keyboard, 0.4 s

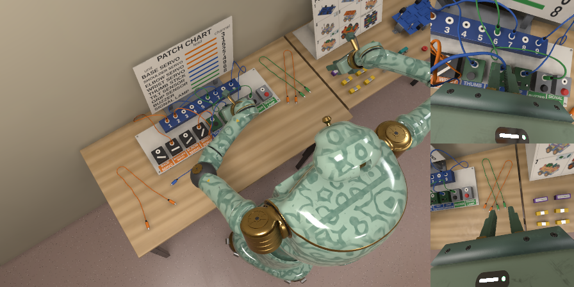R 477 1162 771, -30 87 39, 79 1 61, 26. L 66 1323 666, -31 82 48, 84 0 54, 11. Base. Camera 1412, 1 93 36, 100 -1 0

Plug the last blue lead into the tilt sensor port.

L> f1 x11
